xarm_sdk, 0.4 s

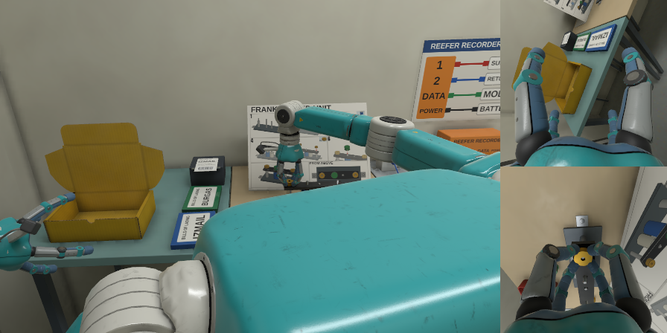R 620 -154 79, 0 -1 -100, 42 -91 0, 20, tips 0 -17 123, 16 0 122, 0 16 122, -17 0 123. L 373 426 182, 69 -62 -37, -71 -68 -19, 126, tips 0 73 123, 73 0 123, 0 -73 123, -73 0 123. Base. Camera -232 238 532, 88 -27 -40, -31 -95 -3
right.set_servo_cartesian([619.5, -153.7, 78.5, 179.8, 0.3, 25.1])
right.set_gripper_position(138)
right.move_thumb(0.0, -17.5, 123.1)
right.move_index(16.5, 0.0, 122.2)
right.move_middle(0.0, 16.4, 122.3)
right.move_ring(-17.4, 0.0, 122.8)
left.set_servo_cartesian([372.8, 425.6, 182.5, -153.1, -65.4, -71.1])
left.set_gripper_position(850)
left.move_thumb(0.0, 72.7, 123.1)
left.move_index(72.8, 0.0, 123.1)
left.move_middle(0.0, -72.8, 123.1)
left.move_ring(-72.8, 0.0, 123.1)
base.move(0.0, 0.0, 0.0)

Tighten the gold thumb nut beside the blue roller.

right.set_servo_cartesian([619.8, -152.8, 79.0, 180.1, -0.3, -26.3])
right.set_gripper_position(37)
right.move_thumb(0.0, -6.7, 117.8)
right.move_index(3.5, 0.0, 115.2)
right.move_middle(0.0, 2.5, 115.3)
right.move_ring(-2.4, 0.0, 114.8)
left.set_servo_cartesian([373.0, 425.9, 182.3, -153.1, -65.4, -71.1])
base.move(-0.1, 0.0, 0.0)
